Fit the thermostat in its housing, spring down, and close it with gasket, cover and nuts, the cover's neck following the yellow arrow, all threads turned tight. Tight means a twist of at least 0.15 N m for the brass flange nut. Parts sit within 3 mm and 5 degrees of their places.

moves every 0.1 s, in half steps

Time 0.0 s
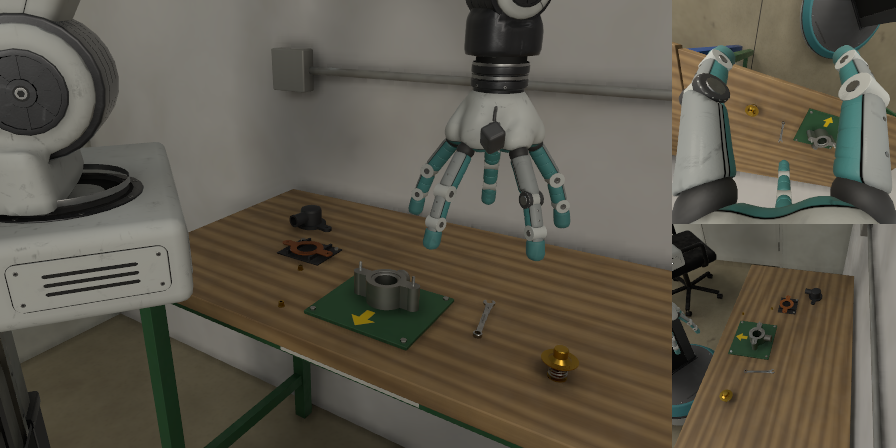C522 R544561400500600500467500594158t500410647i585472647m553573647r447573647l415472647e466436381

R497498497
B500503500
B499511500
B498521500
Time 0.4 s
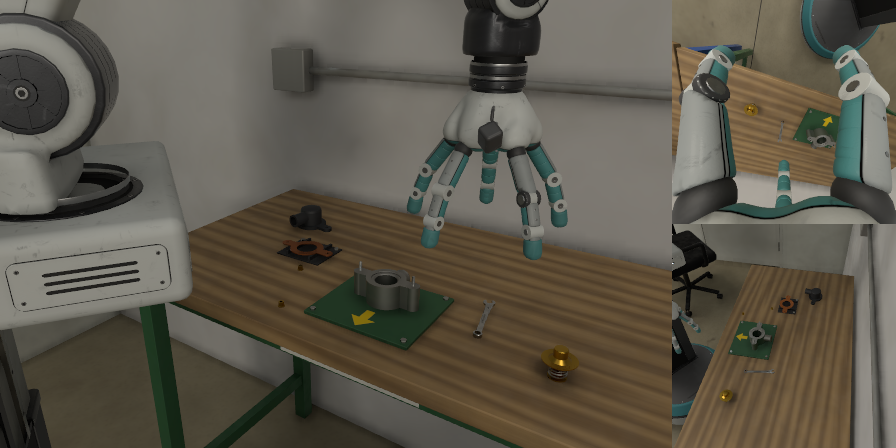C522 R543562401500600500467500594158t500410647i585472647m553573647r447573647l415472647e466435383

R496498505 B497532500
B497541501
B497548501
B496553500
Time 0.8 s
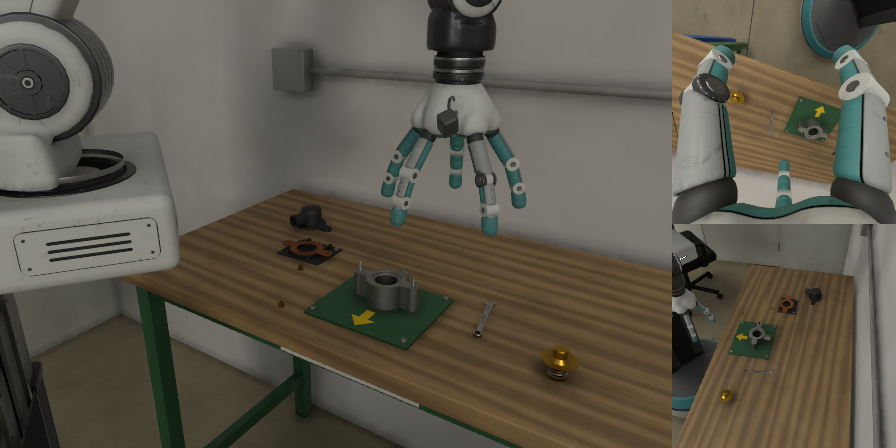C522 R536561419500600500467500594158t500410647i585472647m553573647r447573647l415472647e459435398

B496556500
B495557501
B495557501
B496554500
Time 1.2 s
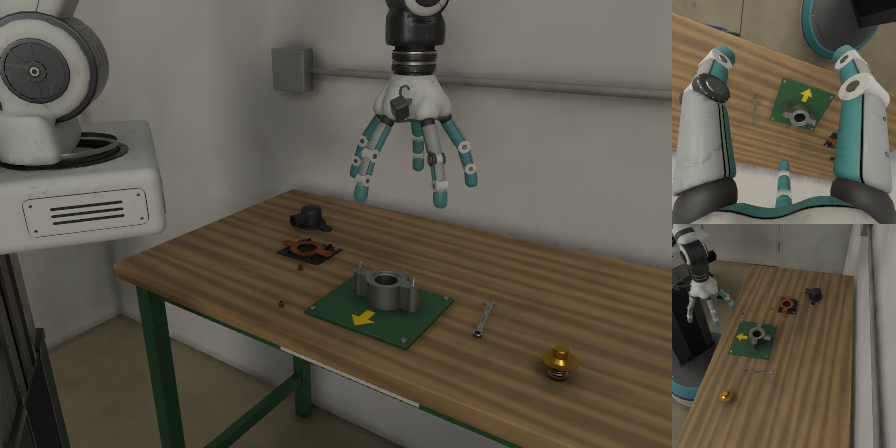C522 R527561439500600500467500594158t500410647i585472647m553573647r447573647l415472647e449436420

B497549500
B497542501
B497534501
B498525500
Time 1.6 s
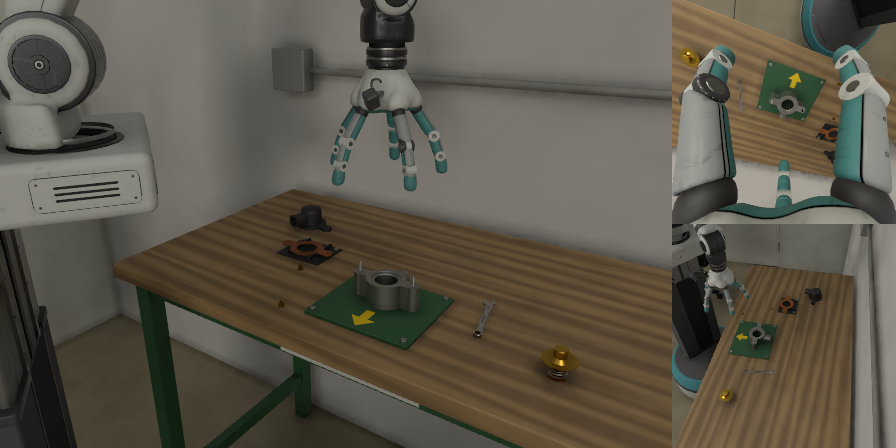C522 R518561458500600500466500594158t500410647i585472647m553573647r447573647l415472647e441436438

B499514500
hold
hold
hold
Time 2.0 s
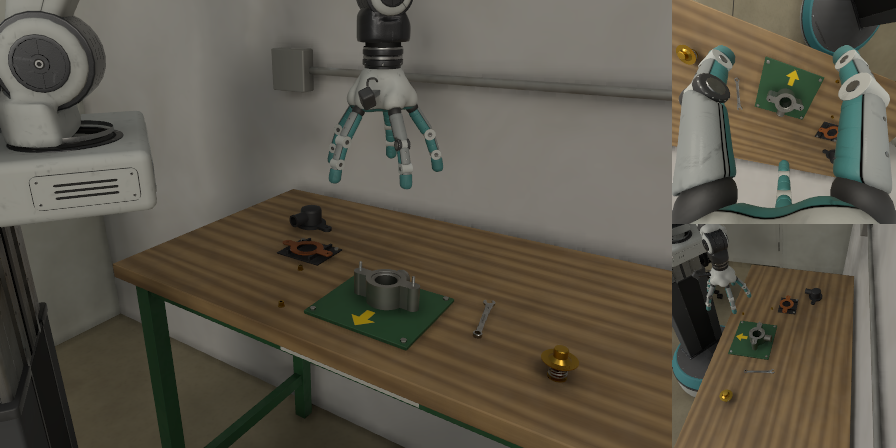C522 R518561459500600500466500594158t500410647i585472647m553573647r447573647l415472647e440436441

hold
hold
hold
hold
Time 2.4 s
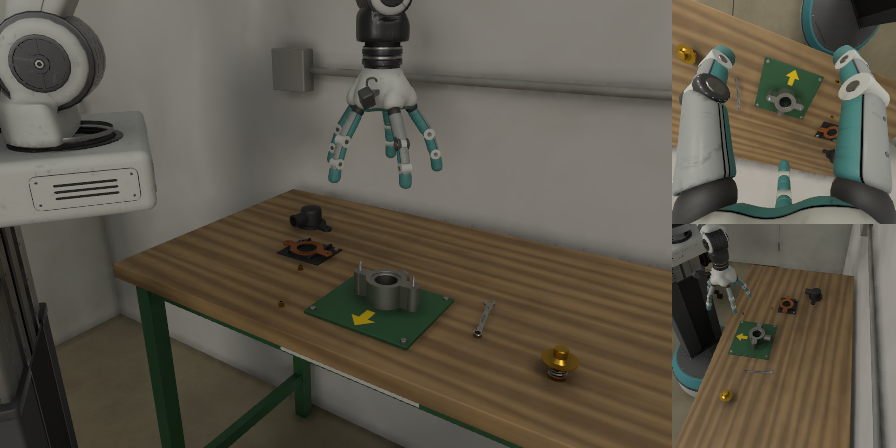C522 R518561460500600500466500594158t500410647i585472647m553573647r447573647l415472647e440436441

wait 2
Ri503499499l497499499
Ri512496494l488496494
Ri519494489l481494489
hold
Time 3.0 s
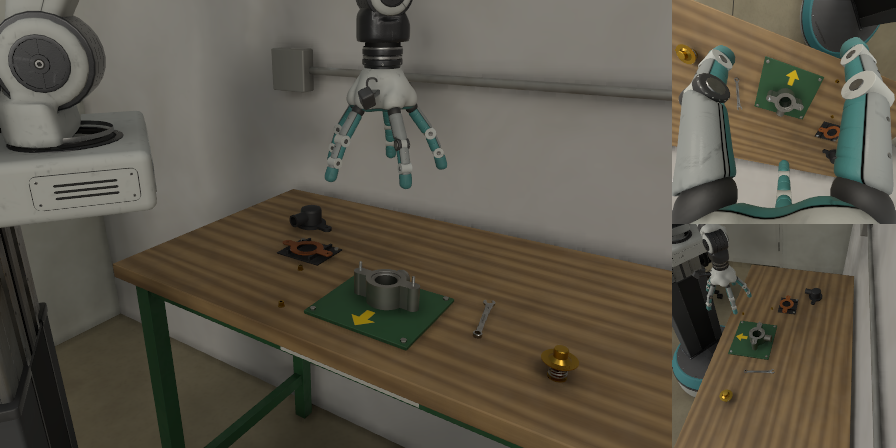C522 R518561460500600500466500594158t500410647i596469642m553573647r447573647l404469642e440436441

Ri513496491l487496491
Ri511497492l489497492
Ri509497493l491497493
hold
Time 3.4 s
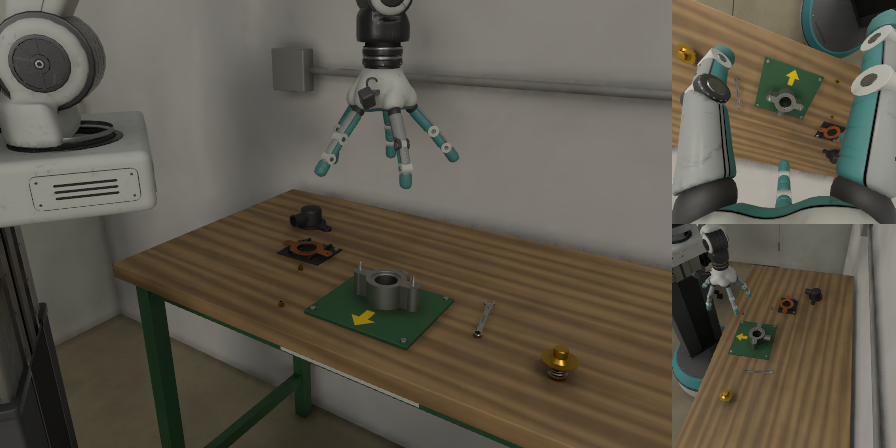C522 R518561460500600500466500594158t500410647i611464631m553573647r447573647l389464631e440436441

Rt500501500m499499500r501499500
R505502494t500504500m497496500r503496500
R513508490500502500500t500508500m496494500r504494500
R528520482500504500500t500510500m495492500r505492500
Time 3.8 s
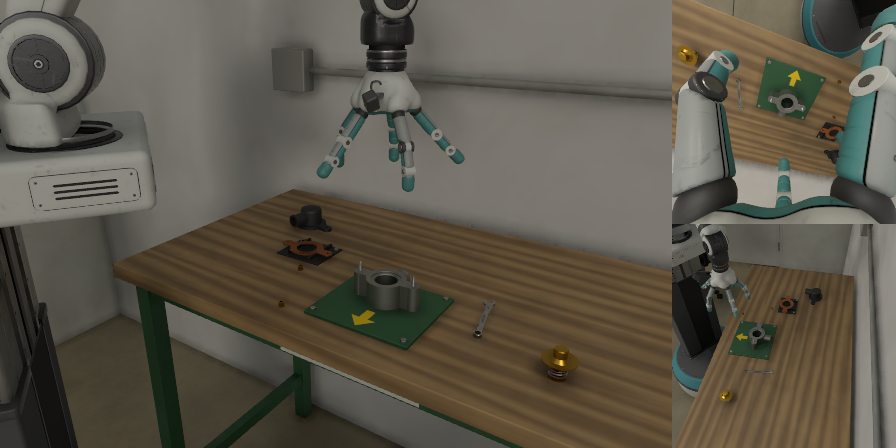C522 R519562459500600500467500594154t500415647i612464630m550569647r450569647l388464630e442436441

R543530476500508500500t500510500m494492500r506492500
R557538469500512500500t500508500m494492500r506492500
R565544463501514498500t500506500m494492500r506492500
R569546461501516498500t500505500m494491500r506491500
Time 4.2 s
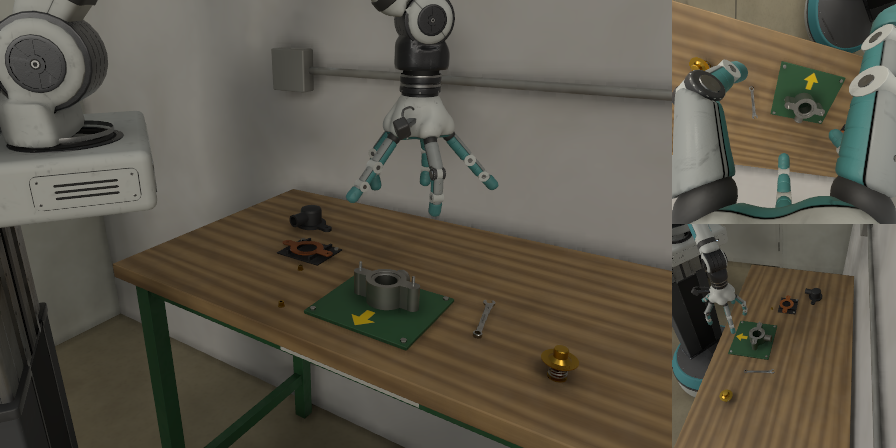C522 R533572452499600500476500597128t500427647i612464630m542557647r458557647l388464630e454442441

R568546463498516499500t500506500m494491500r506491500
R568546463498518499500t500507500m494491500r506491500
R568546463501520498500t500508500m493491500r507491500
R568546463501520498500t500508500m493491500r507491500
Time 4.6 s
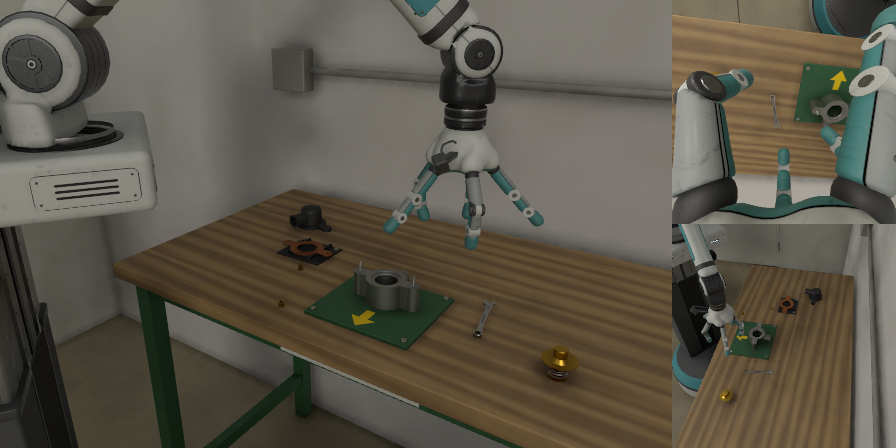C522 R546581446499600500488500599107t500434647i612464630m535548647r465548647l388464630e468453438

R568546463500520497500t500508500m493491500r507491500
R569546464498520499500t500508500m493491500r507491500
R569546464498520499500t500508500m493491500r507491500
R569548464500518497500t500508500m493490500r507490500
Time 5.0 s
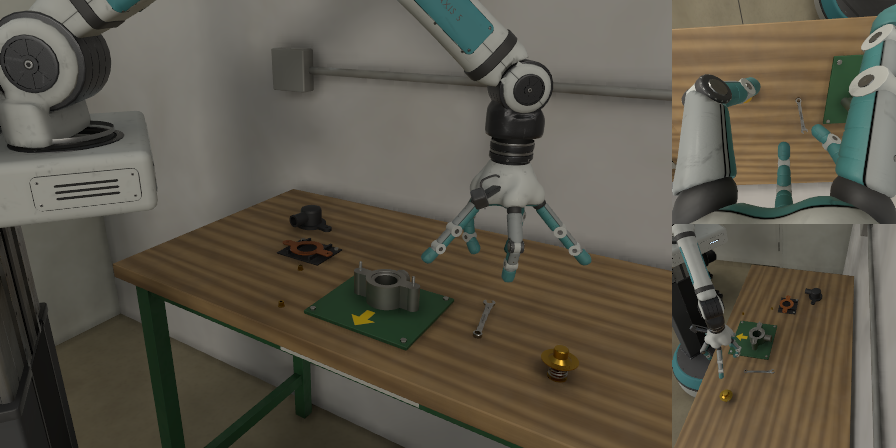C522 R563593437499600500505500600080t500445647i612464630m526536647r474536647l388464630e481467435

R566548464500518497500t500509500m493490500r507490500
R565548466501516498500t500510500m493490500r507490500
R565550466501514498500t500511500m493490500r507490500
R557548469498510499500t500512499m496495499r504495499
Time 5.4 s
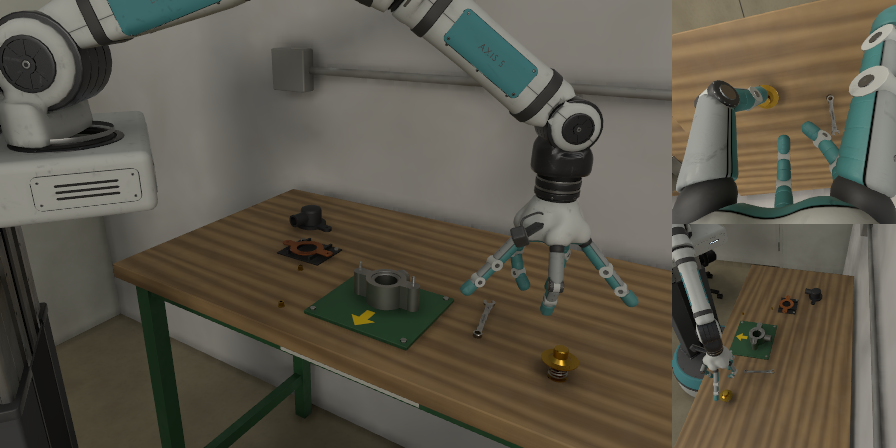C522 R578604430499600500516500599053t500458647i612464630m518525647r482525647l388464630e491485432

R547544474498508499500t500512499m496495499r504495499
R537538481t500511500m497496500r503496500
R526534485t500511500m498497500r502497500
R515526492t500507497i500500499m495493497r505493497l500500499
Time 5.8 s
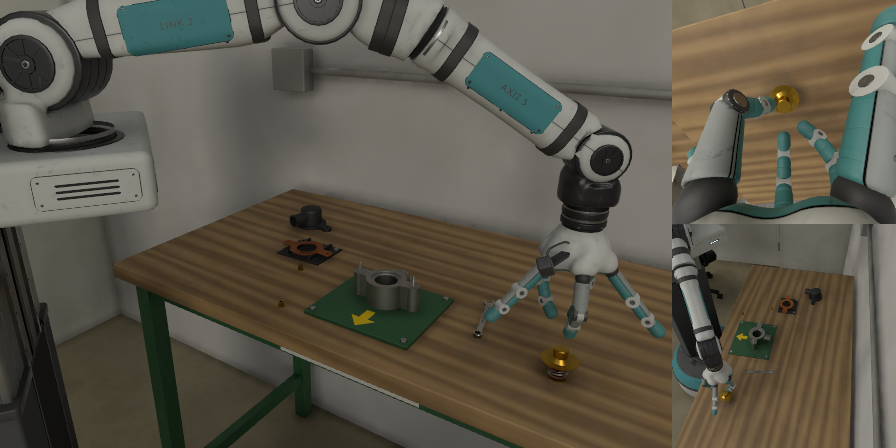C522 R585612426499600500518500598038t500471647i612464630m515521647r485521647l388464630e495501430

R505520497t500501500i501500499m500499500r501499500l499500499
Rt500501500
R497502500t500509497i501500499m495494497r505494497l499500499
Rt500499500i503499497m501501500r499501500l497499497
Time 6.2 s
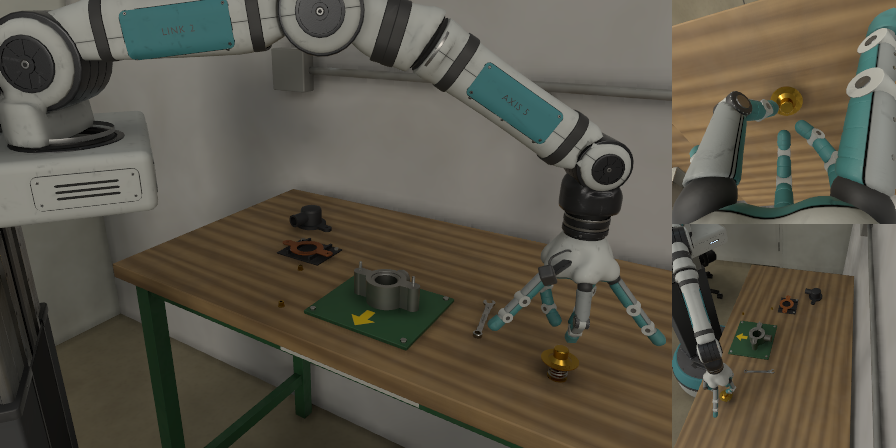C522 R586615425500600500518500598026t500478644i610465632m512516645r488516645l390465632e496504429

Rt500500502
Rt500497503m503504502
Rt500500501
Ri503499497l497499497
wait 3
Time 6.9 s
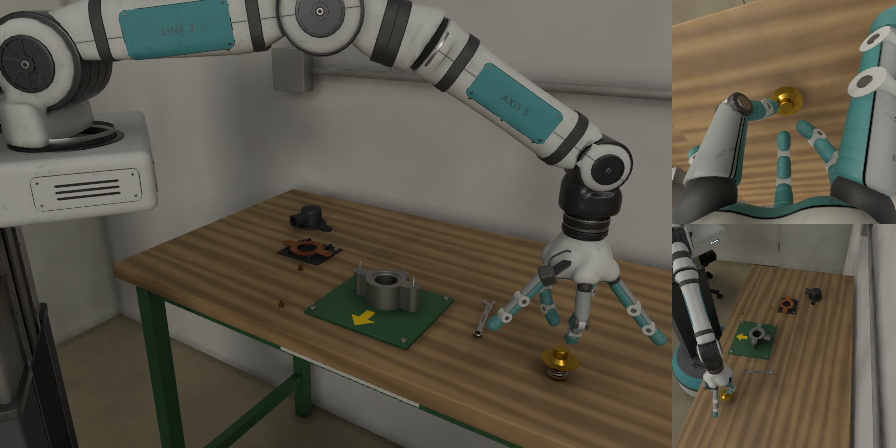C522 R586615426500600500518500598033t500475647i611464631m515520647r486520646l389464631e496504429

R496496499
R494496501
hold
R497496500
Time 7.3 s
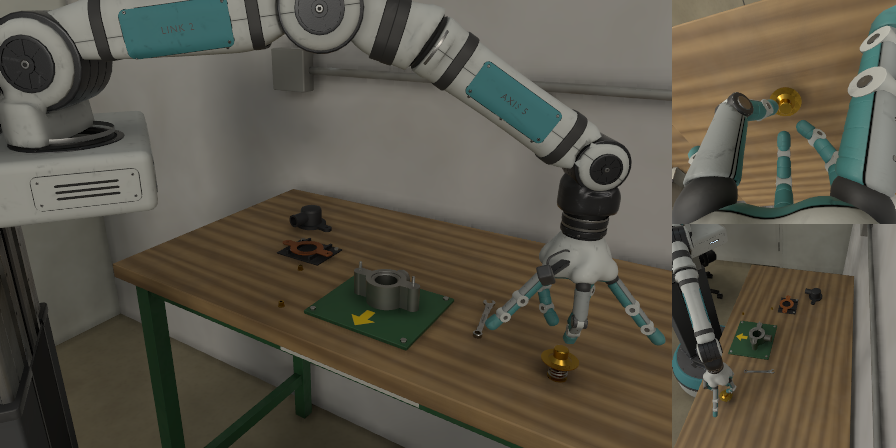C522 R586615426500600500518500598033t500475647i612464630m515520647r486520646l388464630e496503429

hold
hold
R499506502
R497516503
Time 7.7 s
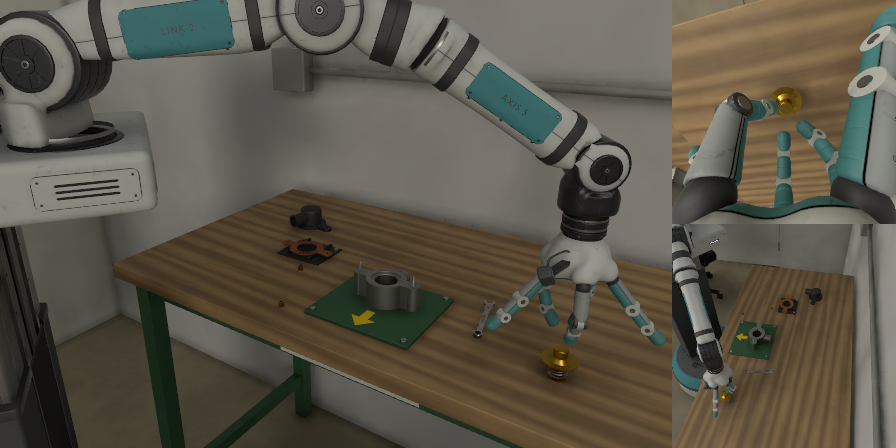C522 R586615426500600500518500598033t500475647i612464630m515520647r486520646l388464630e496504429

R496530505
R496538505
R497536503
R499528502
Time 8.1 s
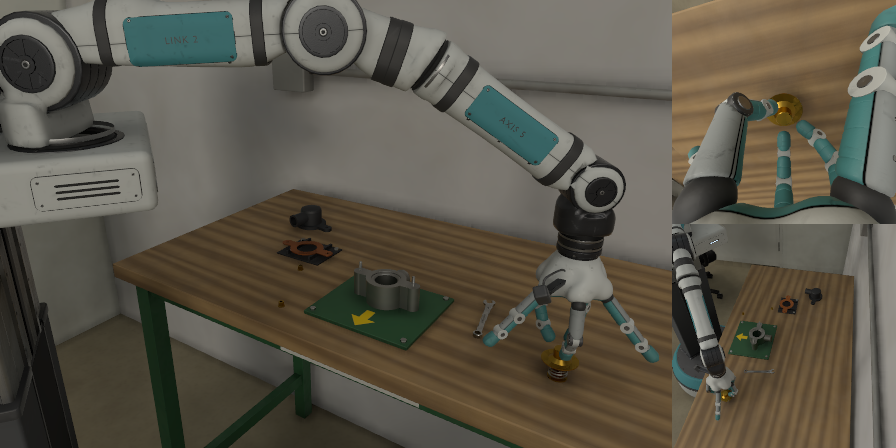C522 R586623427500600500518500598033t500475647i612464630m515520647r486520646l388464630e497510430

R497518500501500498500
R497510500
hold
hold
hold
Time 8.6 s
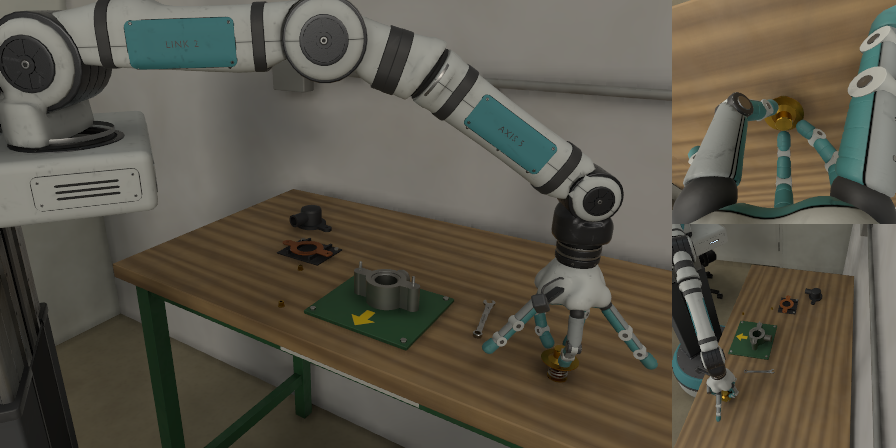C522 R586625427500600500518500598033t500475647i612464630m515520647r486520646l388464630e497512430

R497486500495508503500t500499500m501501500r499501500
R497472500489518507500
R493464505487528510500
R488462508488534511500
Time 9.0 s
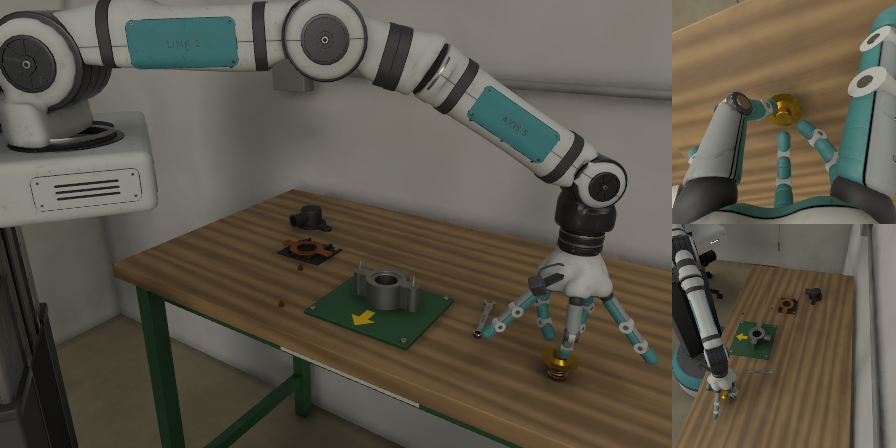C522 R585621427495600494530507595035t500474647i612464630m515521647r485520646l388464630e497512432

R483466512488538511500
R478474513488538511500
R473482517490538512500
R473488517491538514500
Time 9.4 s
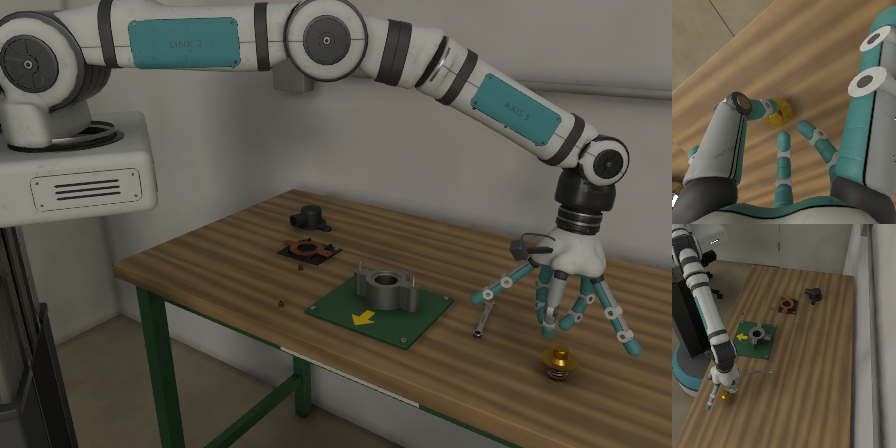C522 R582616429486598489552516584036t500474647i612464630m515521647r485521646l388464630e497512435

R473494517494538513500
R470498517494538513500
R466498519494536513500
R473498514495526509500
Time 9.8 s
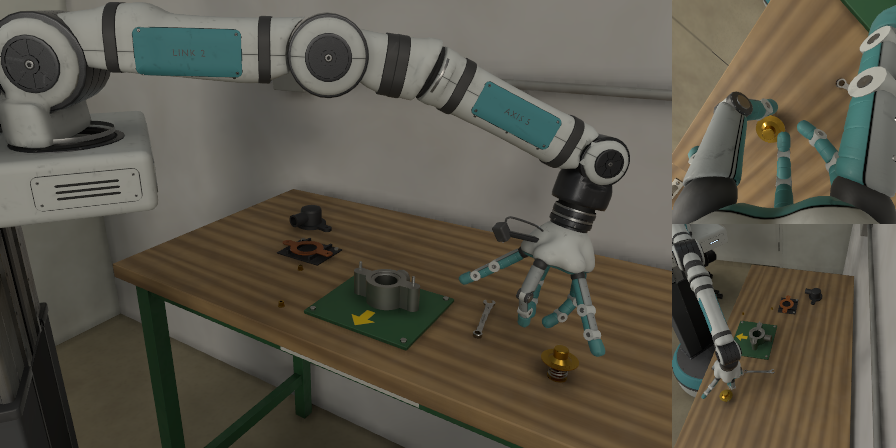C522 R576615433474596490571527565036t500474647i612464630m515521647r485521646l388464630e497518436

R485498506499512504500
hold
hold
hold
